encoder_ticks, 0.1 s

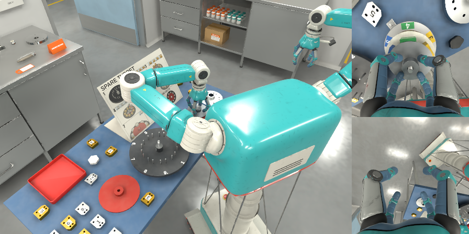R joints 26 138 -12 122 -42 81 111, 278 -410 269, 0 0 -100, 0 100 0, 71, tips 0 -42 123, 42 0 123, 0 42 123, -42 0 123. L joints 91 48 -73 124 -83 87 46, 338 110 111, 0 -1 -100, 65 -76 1, 44, tips 0 28 123, 30 0 123, 0 -30 123, -30 0 123. Torso joints 410. Base. Camera -421 544 908, 66 -28 -70, -40 -91 -2
2348,3622,1916,3441,1572,2972,3310,71,0,-42,123,42,0,123,0,42,123,-42,0,123,3078,2588,1221,3460,1099,3038,2569,44,0,28,123,30,0,123,0,-30,123,-30,0,123,410,0,0,2048

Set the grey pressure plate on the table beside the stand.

2348,3622,1917,3441,1572,2971,3310,70,0,-42,123,42,0,124,0,42,124,-42,0,124,3077,2588,1219,3461,1096,3036,2570,36,0,23,123,26,0,123,0,-26,123,-26,0,123,410,0,0,2048
